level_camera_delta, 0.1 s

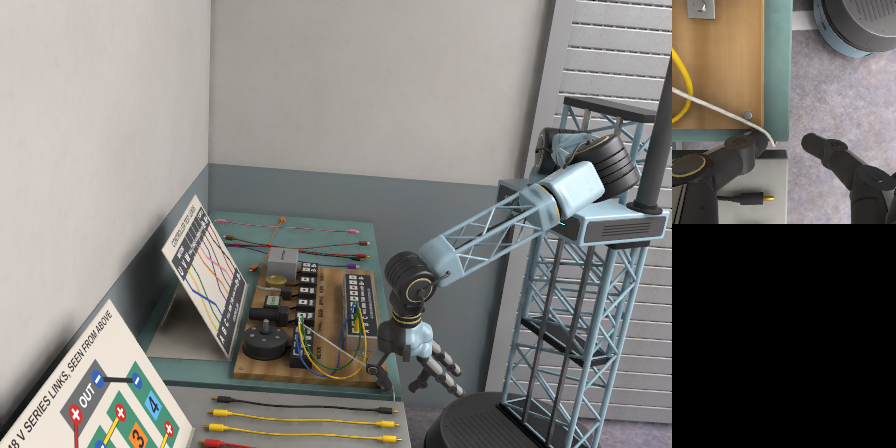R 202 764 1210, 6 98 20, 100 -6 -3, 34, tips 0 -29 175, 30 125 157, 0 29 178, -30 123 159. Base. Camera 1612, 3 32 95, 100 -8 0

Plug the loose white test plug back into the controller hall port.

R510501499500500500498t500502500i500500500m500500500r500503497 B500500500
